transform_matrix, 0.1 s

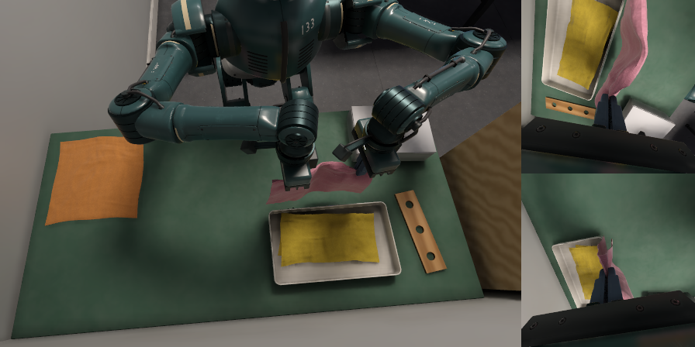R 466 -62 193, 13 -1 -99, -99 9 -13, 3. L 470 104 190, 11 -1 -99, -99 2 -11, 2. Base. Camera 652 -160 798, -34 6 -94, 21 98 -1
right matrix: -0.087 -0.988 0.131 0.466 -0.996 0.086 -0.013 -0.062 0.002 -0.131 -0.991 0.193; gripper: 0.003
left matrix: -0.018 -0.994 0.106 0.470 -1.000 0.018 -0.007 0.104 0.006 -0.106 -0.994 0.190; gripper: 0.002
base: 0.000 0.000 0.000

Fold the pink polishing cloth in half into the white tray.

right matrix: -0.130 -0.976 0.174 0.483 -0.992 0.129 -0.018 -0.049 -0.005 -0.175 -0.985 0.196; gripper: 0.006
left matrix: -0.088 -0.986 0.141 0.490 -0.996 0.087 -0.013 0.125 0.000 -0.141 -0.990 0.194; gripper: 0.004
